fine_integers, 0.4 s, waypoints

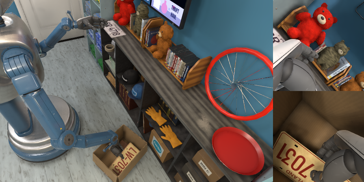R 506 -587 105, 34 -67 -65, -17 64 -75, 25, tips 21 43 176, 29 90 178, 6 89 178, -18 89 172, -39 92 155. L 683 173 934, 56 -83 -4, -83 -56 0, 136, tips 21 15 175, 30 -148 177, 6 -149 178, -18 -150 173, -40 -147 146. Camera 201 -1148 1676, 39 56 -74, 87 -50 8
50649,-58669,10475,-4378,26137,-11544,2469,2148,4348,17617,2937,8997,17798,623,8896,17762,-1793,8936,17230,-3883,9191,15527,68276,17340,93440,16705,-8863,16054,13630,2133,1544,17529,2993,-14845,17698,564,-14898,17792,-1781,-14990,17262,-3988,-14702,14586

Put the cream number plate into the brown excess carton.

50147,-57591,11504,-4484,26697,-10737,3430,2145,3718,17619,3026,9604,17810,523,9556,17763,-1794,9646,17230,-3884,9915,15518,68276,17347,93433,16694,-8861,16065,13630,2131,1542,17530,2995,-14843,17699,564,-14896,17792,-1783,-14989,17262,-3989,-14701,14587
